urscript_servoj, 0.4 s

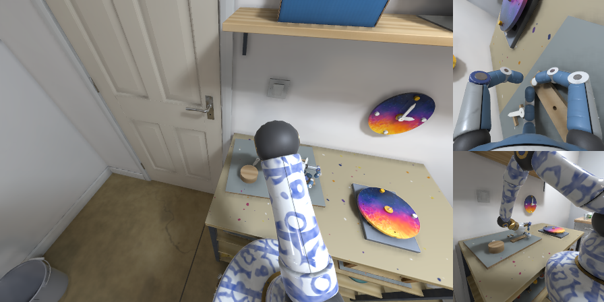R joints -32 49 -21 105 -55 60 -37, 518 -98 42, 7 -88 -47, -5 47 -88, 24, tips 0 -18 133, 17 12 134, -17 13 134. Torso joints 522. Base. Camera 17 171 685, 65 17 -74, 25 -97 0
servoj([-0.5508, 0.8470, -0.3588, 1.8334, -0.9582, 1.0392, -0.6507])
rq_move(213)
set_thumb([0.000, -0.018, 0.133])
set_index([0.017, 0.012, 0.134])
set_middle([-0.017, 0.013, 0.134])
set_torso([0.522])
set_base([0.000, 0.000, 0.0000])

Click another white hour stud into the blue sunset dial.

servoj([-0.5519, 0.8289, -0.3609, 1.8368, -0.9581, 1.0483, -0.6632])
rq_move(218)
set_index([0.016, 0.010, 0.133])
set_middle([-0.016, 0.009, 0.132])
